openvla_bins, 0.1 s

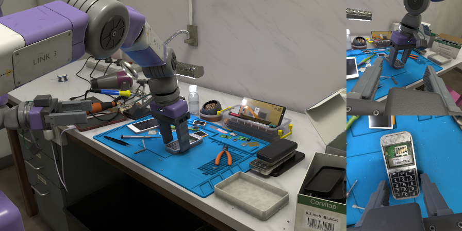R 7 68 990, 18 86 48, 68 24 -70, 54. L -221 -10 937, 100 -7 2, 5 37 -93, 70. Camera 463, -5 -93 -37

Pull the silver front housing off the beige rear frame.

128 128 128 128 128 128 99 128 128 128 128 128 128 190
